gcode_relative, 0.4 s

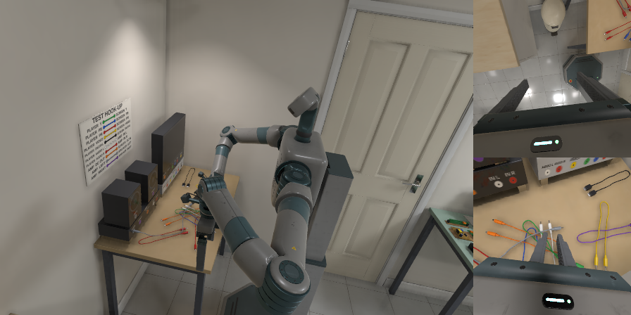R 540 -225 880, 47 -29 -83, -53 -85 0, 25. L 332 421 1175, 0 0 -100, 0 -100 0, 128. Base. Camera 209 1126 1918, 8 -88 -46, -98 -16 13

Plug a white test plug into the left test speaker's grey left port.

T1 G91 G1 X-6.7 Y-4.9 Z-22.3 A0.3 B0.0 C10.6 S24.5
T2 G91 G1 X-0.2 Y-0.3 Z0.2
